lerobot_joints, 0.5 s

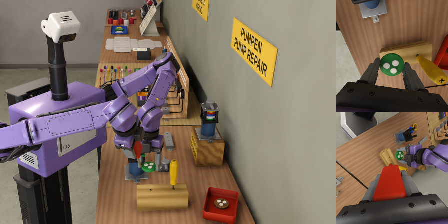R joints 129 39 73 86 2 -104 60, 469 -87 345, -20 52 -83, -28 78 56, 46. L joints 130 34 63 116 -35 -89 26, 407 85 166, 0 0 -100, 94 33 0, 56. Torso joints 728. Base. Camera 1094 -871 938, -49 76 -43, 83 55 4
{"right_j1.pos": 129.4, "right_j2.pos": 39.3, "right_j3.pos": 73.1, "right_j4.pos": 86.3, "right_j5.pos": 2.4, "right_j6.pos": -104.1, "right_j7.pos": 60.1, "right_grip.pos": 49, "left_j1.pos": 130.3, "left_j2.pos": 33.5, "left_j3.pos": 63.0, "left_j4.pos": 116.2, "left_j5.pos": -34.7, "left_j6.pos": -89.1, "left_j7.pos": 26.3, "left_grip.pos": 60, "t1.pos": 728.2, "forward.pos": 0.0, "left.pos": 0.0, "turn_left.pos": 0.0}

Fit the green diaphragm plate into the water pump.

{"right_j1.pos": 129.7, "right_j2.pos": 39.7, "right_j3.pos": 73.2, "right_j4.pos": 86.8, "right_j5.pos": 2.4, "right_j6.pos": -104.0, "right_j7.pos": 60.3, "right_grip.pos": 38, "left_j1.pos": 130.5, "left_j2.pos": 33.5, "left_j3.pos": 63.0, "left_j4.pos": 116.7, "left_j5.pos": -34.7, "left_j6.pos": -89.0, "left_j7.pos": 26.7, "left_grip.pos": 56, "t1.pos": 728.3, "forward.pos": -35.3, "left.pos": -2.8, "turn_left.pos": 8.4}
